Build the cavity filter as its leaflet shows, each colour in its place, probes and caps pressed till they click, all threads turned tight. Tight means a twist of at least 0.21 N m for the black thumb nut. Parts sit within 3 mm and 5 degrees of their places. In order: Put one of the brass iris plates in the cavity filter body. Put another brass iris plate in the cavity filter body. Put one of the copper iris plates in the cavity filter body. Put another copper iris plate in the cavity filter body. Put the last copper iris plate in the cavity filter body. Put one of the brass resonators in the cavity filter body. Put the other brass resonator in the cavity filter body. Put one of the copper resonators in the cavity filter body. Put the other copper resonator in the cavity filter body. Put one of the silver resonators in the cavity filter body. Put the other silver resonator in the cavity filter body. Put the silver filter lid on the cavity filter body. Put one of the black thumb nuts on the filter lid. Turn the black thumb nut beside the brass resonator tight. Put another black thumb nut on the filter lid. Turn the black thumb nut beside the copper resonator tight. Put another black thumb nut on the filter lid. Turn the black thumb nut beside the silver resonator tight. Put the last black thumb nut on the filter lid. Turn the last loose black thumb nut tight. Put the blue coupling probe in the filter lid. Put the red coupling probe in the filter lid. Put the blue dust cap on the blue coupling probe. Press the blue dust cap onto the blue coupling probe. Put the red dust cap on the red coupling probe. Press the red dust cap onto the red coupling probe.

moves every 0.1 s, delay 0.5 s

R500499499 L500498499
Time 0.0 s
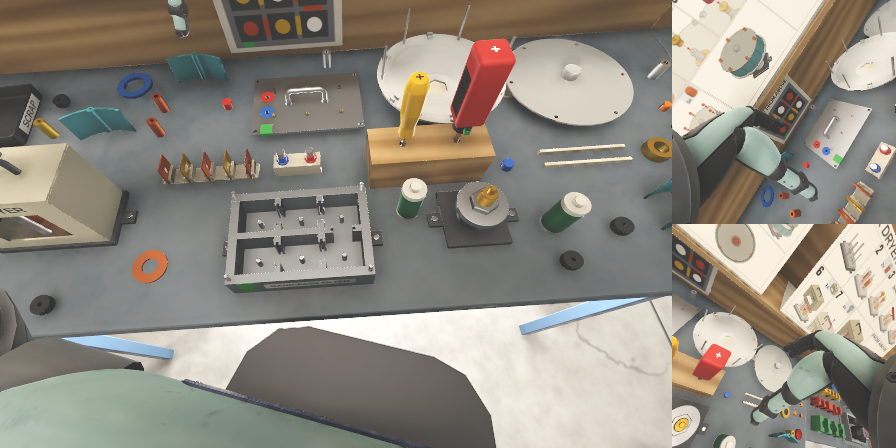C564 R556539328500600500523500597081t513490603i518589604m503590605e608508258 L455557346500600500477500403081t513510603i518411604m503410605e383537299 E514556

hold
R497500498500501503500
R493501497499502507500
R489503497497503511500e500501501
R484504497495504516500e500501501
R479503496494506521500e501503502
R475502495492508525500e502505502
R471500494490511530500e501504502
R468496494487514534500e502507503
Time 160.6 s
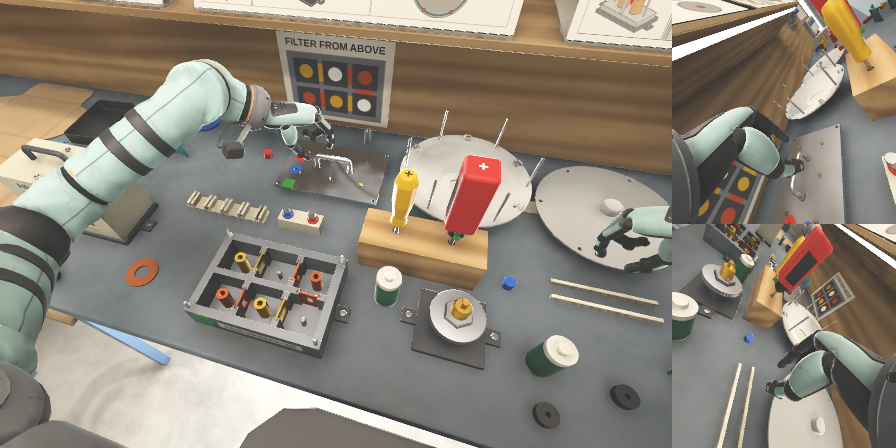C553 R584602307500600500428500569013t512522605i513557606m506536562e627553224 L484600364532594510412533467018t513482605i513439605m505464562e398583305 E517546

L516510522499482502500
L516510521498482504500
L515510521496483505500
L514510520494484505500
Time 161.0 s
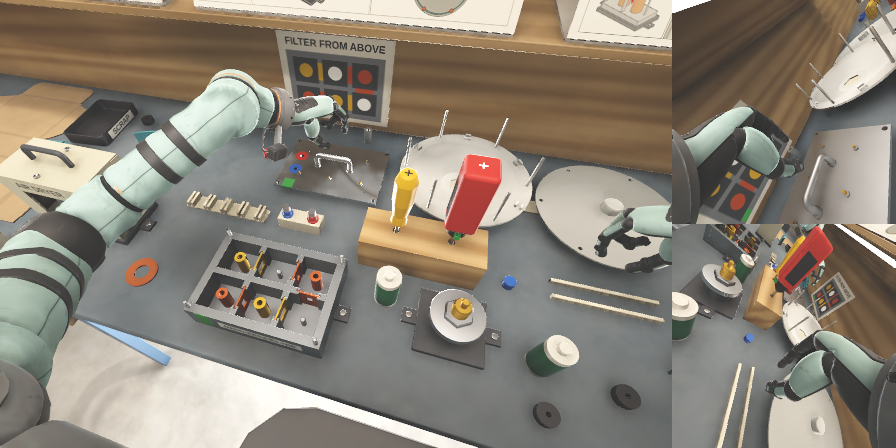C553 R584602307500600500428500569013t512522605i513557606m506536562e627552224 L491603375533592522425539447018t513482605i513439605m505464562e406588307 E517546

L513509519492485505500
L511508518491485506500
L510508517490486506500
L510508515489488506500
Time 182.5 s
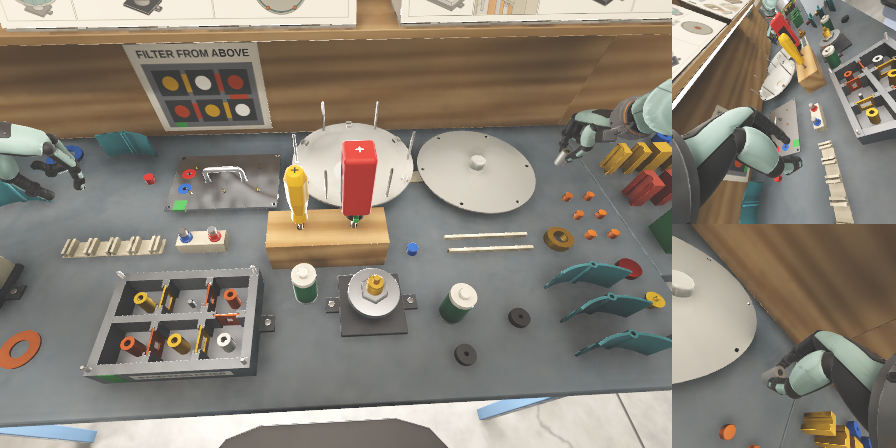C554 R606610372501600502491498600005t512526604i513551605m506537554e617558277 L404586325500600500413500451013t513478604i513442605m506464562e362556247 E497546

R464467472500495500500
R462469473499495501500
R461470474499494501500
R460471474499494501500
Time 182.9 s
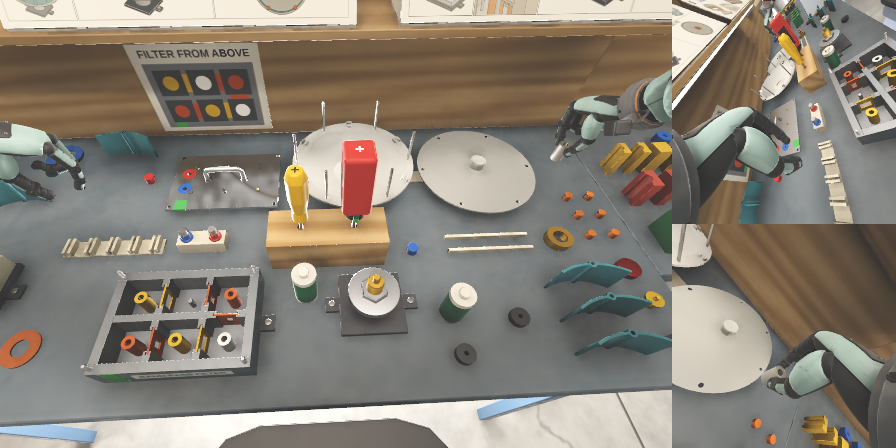C554 R591596360500600504484496599005t513526605i513551605m506538553e622547267 L404586325500600500413500451013t513478604i513442605m506464562e362556247 E497546

R459473474498494500500
R457474474498494500500
R456476475499494501500
R455478476499494501500
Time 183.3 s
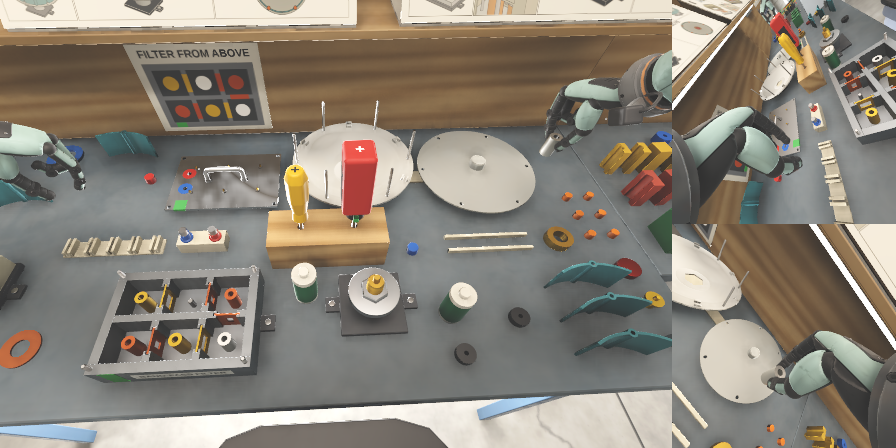C554 R575582348500600504476497597005t513526605i513551605m506538553e623539263 L404586325500600500413500451013t513478604i513442605m506464562e362556248 E497546

R454481476498494500500
R453484476498494500500
R452486477499494500500
R452489478499494500500
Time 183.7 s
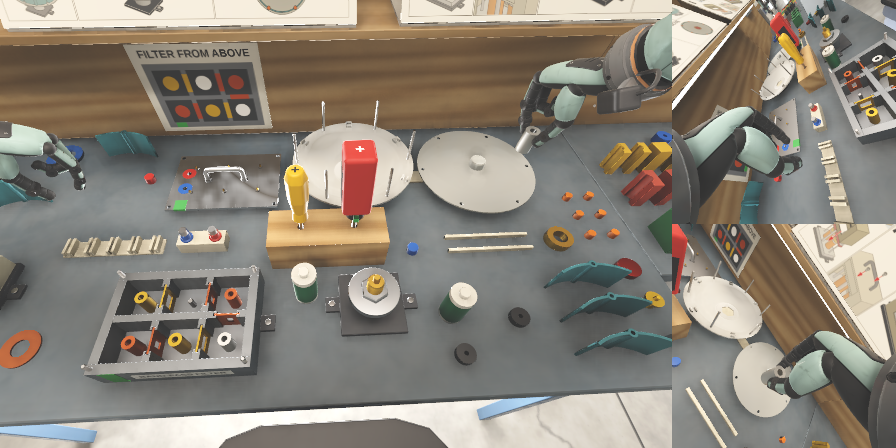C554 R557571337500600502468498595005t513526605i513551605m506538553e622536265 L404586325500600500413500451013t513478604i513442605m506464562e362556247 E497546

R451492478498494500500
R451495478499495500500
R451498479499494500500
R450501480499494500500
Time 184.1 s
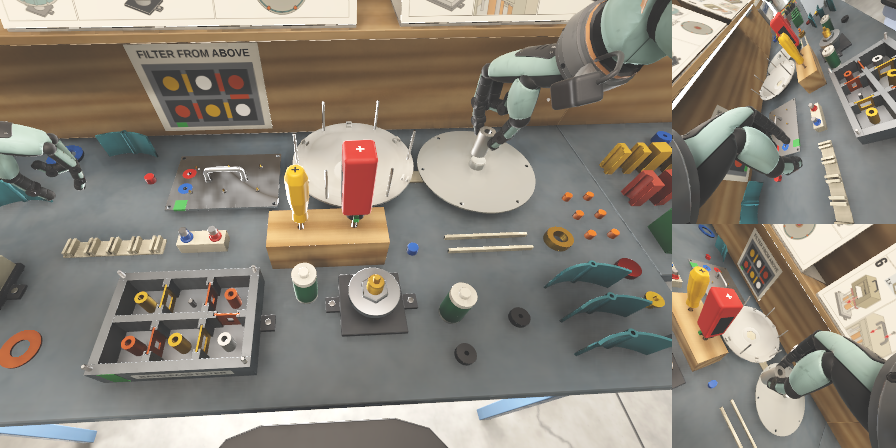C554 R536564327500600500460500591005t513526605i513551605m506538553e615534276 L404586325500600500413500451013t513478604i513442605m506464562e362556247 E497546

R450505482499494500500
R451509483499494500500
R452512483499494501500
R453514484500494501500
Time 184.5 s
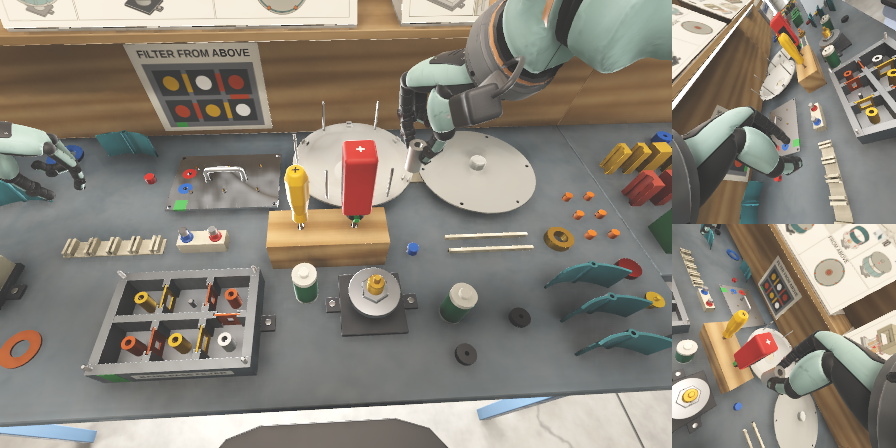C554 R514562317502600499452502588005t513526605i513551605m506538553e601530291 L404586325500600500413500451013t513478604i513442605m506464562e362556247 E497546

R454518486500494501500e452513514
R455522488500494501500e453521512
R456526490500495501500
R458530491500495501500
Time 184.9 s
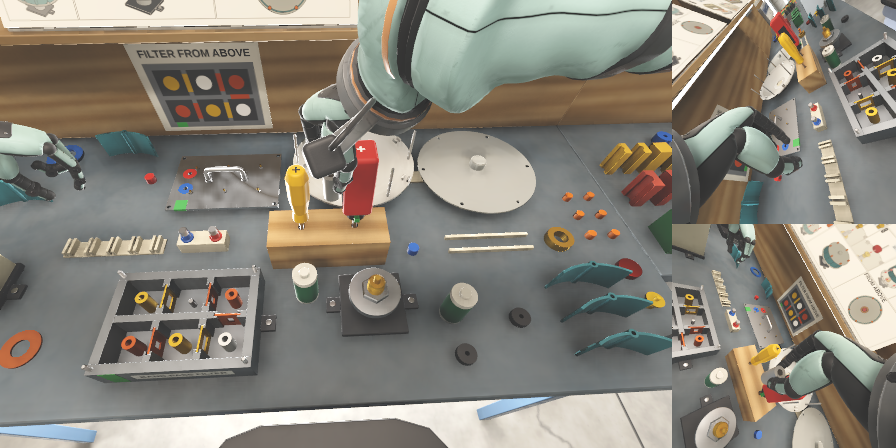C554 R492565309503600497444504583005t513526605i513551605m506538553e580526303 L404586325500600500413500451013t513478604i513442605m506464562e363556247 E497546

R460532492501494502500
R463535494501494502500
R467536496501495502500
R472535498501495503500
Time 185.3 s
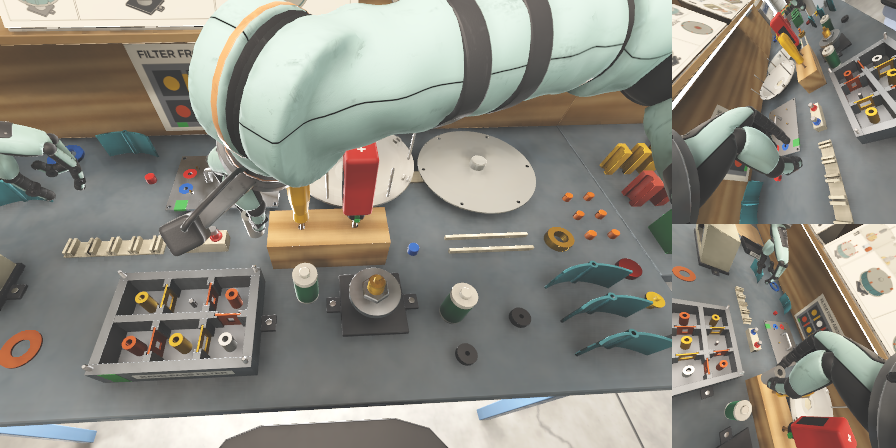C554 R471575304504600497437505578005t513526605i513551605m506538553e558530309 L405586325500600500413500451013t513478604i513442605m506464562e363556247 E497546

R479531499501496503500
R485527500501497502500
R489524501501497502500
R493522501
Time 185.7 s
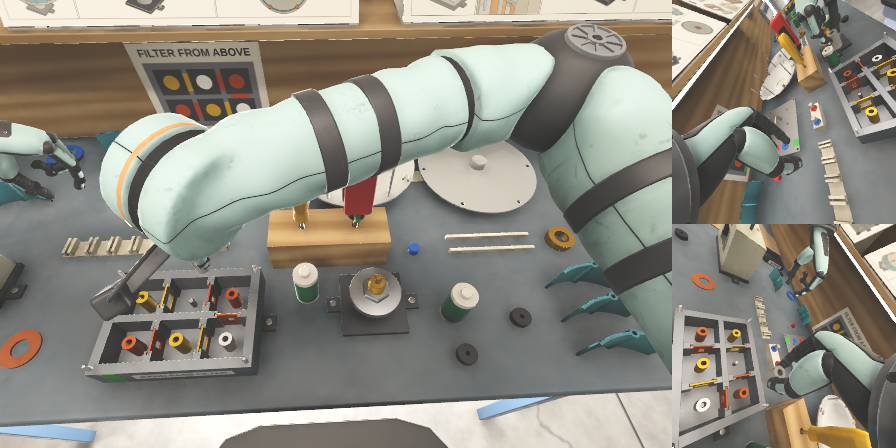C554 R453590301504600498431504572005t513526605i513551605m506538553e540541310 L405586325500600500413500451013t513478604i513442605m506464562e363556247 E497546

R497519500501499501500
R499515500
R501510500
hold
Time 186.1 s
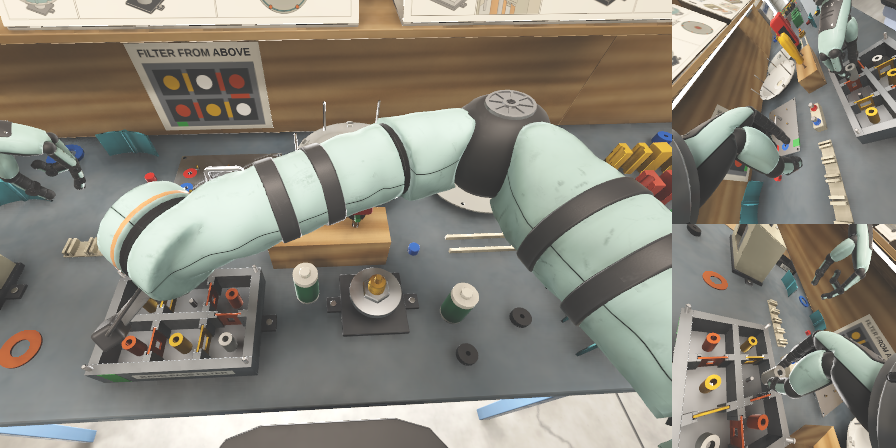C554 R443604300501600500427501568005t513526605i513551605m506538553e532553308 L405586325500600500413501451013t513478604i513442605m506464562e363556247 E497546

Rt502512496i501490497
hold
hold
hold
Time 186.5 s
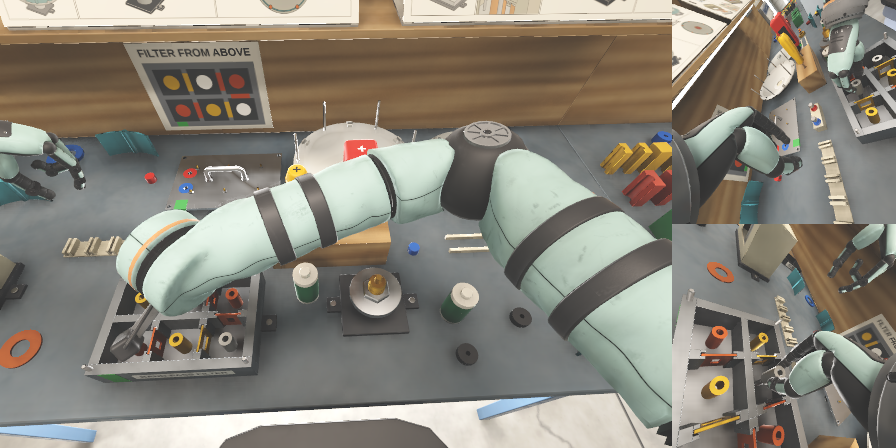C554 R441612301501600500426500567005t513526605i513551605m506538553e530560307 L405586325500600500413501451013t513478604i513442605m506464562e363556247 E497546

hold
R502498499
hold
hold
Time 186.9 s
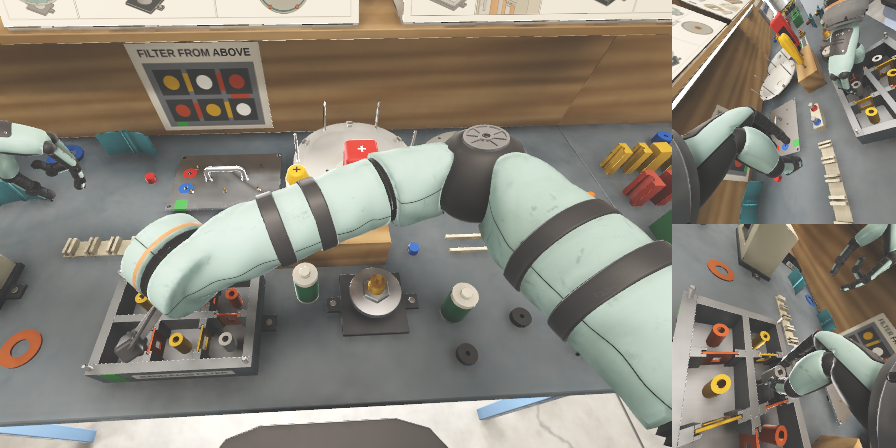C554 R441613301500600500426500567005t513527604i513551605m506538553e530561307 L405586325500600500413501451013t513478604i513442605m506464562e363556247 E497546

hold
hold
hold
hold
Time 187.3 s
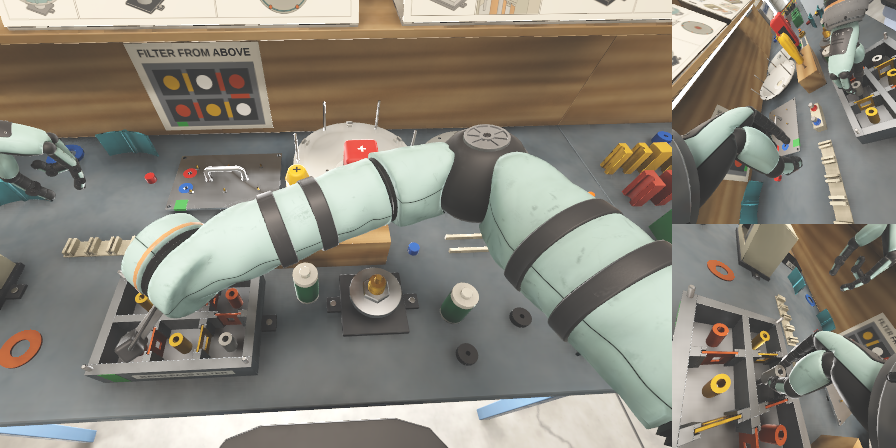C554 R442613301500600500426500567005t513527604i513552606m506538553e531561307 L405586325500600500413501451013t513478604i513442605m506464562e363556247 E497546

R502499500500500501500
R503501500501500504500
R503502500502500504500
R502503499
R501504498
R501504499
R501504499t501510497i502488496
R501503499
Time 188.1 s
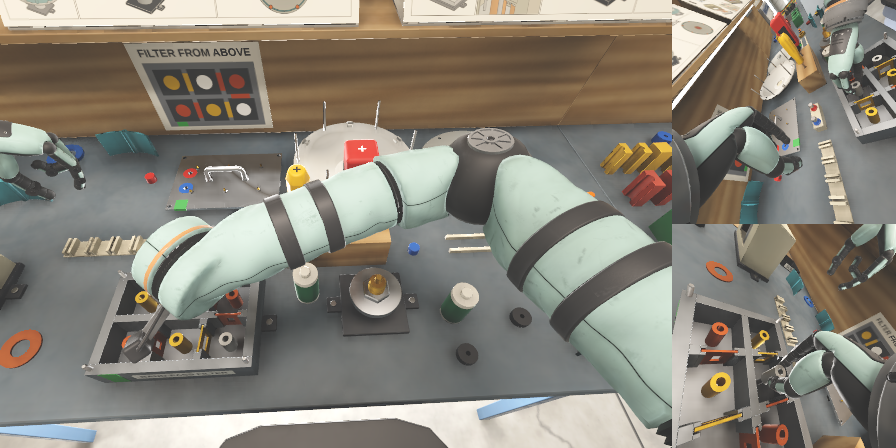C554 R442614301497600501426497567005t513527604i513552606m506538553e532562307 L405586325500600500413501451013t513478604i513442605m506464562e363556247 E497546

R501503499
R501503499
R501503499
R501503499
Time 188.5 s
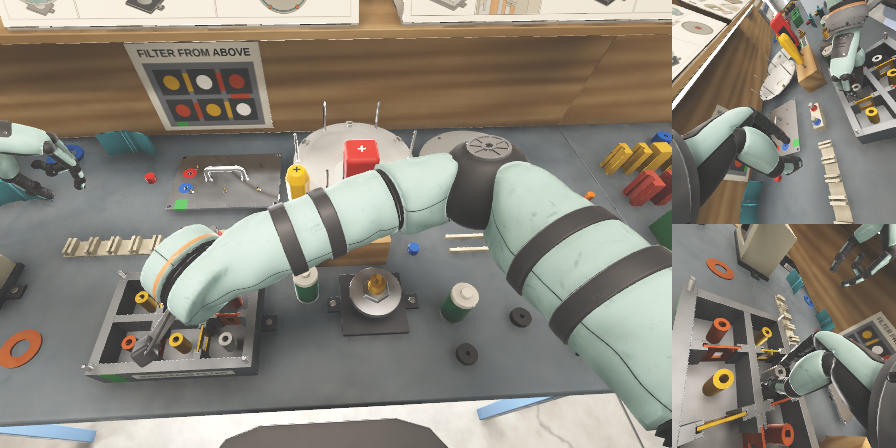C554 R442616301496600502426496567005t514527604i513552606m506538553e533564307 L405586325500600500413501451013t513478604i513442605m506464562e363556247 E497546

R501502499
hold
hold
Rt500508498i501491498
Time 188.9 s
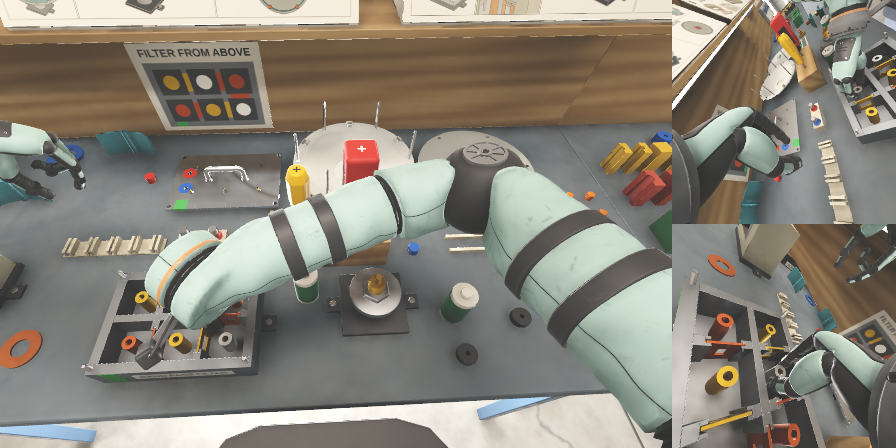C554 R442618301496600502426496567005t513527604i513551605m506538553e532566306 L405586325500600500413501451013t513478604i513442605m506464562e363556247 E497546

Rt500503499i500497499
Rt500499500i500501500
Rt500499500
Rt500498500i500502500
Rt500498500i500502500
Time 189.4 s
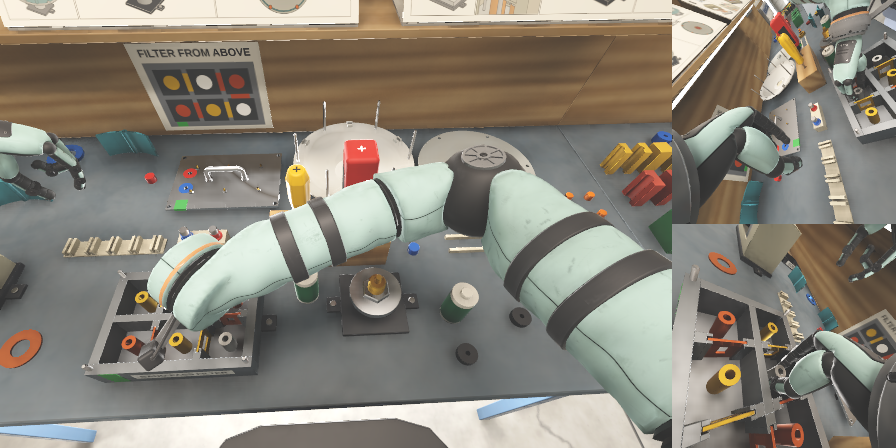C554 R442619301496600502426496567005t513527604i513551605m506538553e532566306 L405586325500600500413501451013t513478604i513442605m506464562e363556247 E497546

Rt501496500i500504500
Rt500497500m500500501
Rm500499504
Rm500500505
Rm500500505
R502498499t499499500m500500502
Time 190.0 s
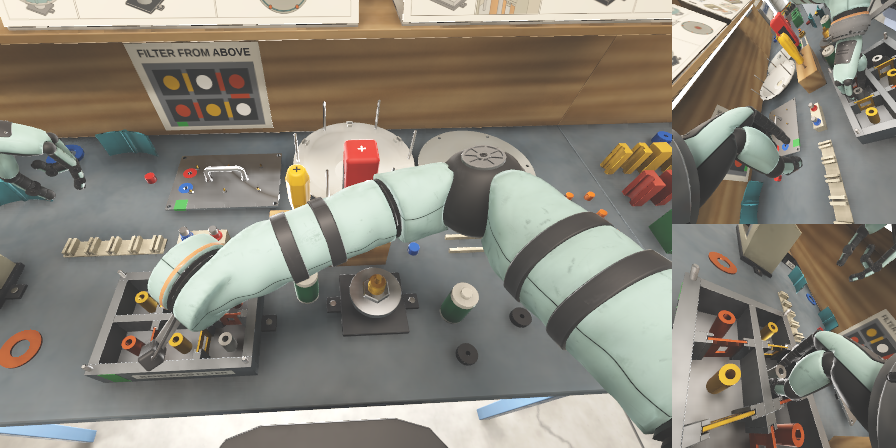C554 R442619301496600502426496567009t513524604i513554606m506538553e532567306 L405586325500600500413501451013t513478604i513442605m506464562e363556247 E497546

R502496499m500500501
R501489499
R501482499m500500501
R501482499
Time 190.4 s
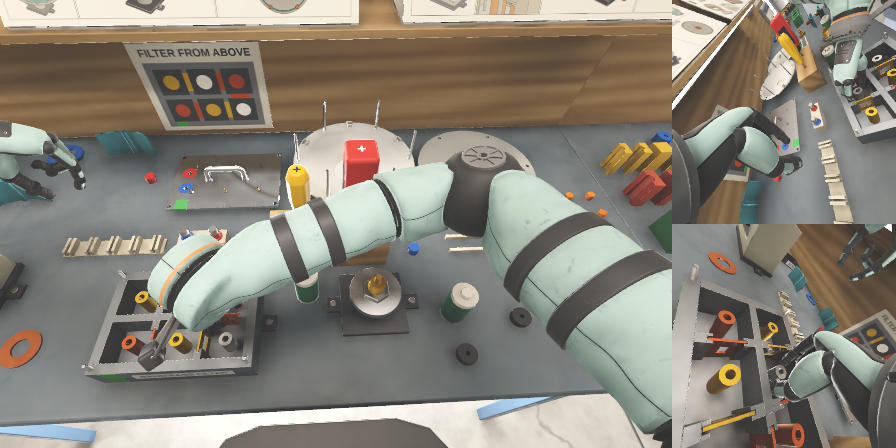C554 R442619301496600502426496567012t513522604i513557606m506537557e532567306 L405586325500600500413501451013t513478604i513442605m506464562e363556247 E497546

R501487499m499500502
R501492499
Rm500500502
hold
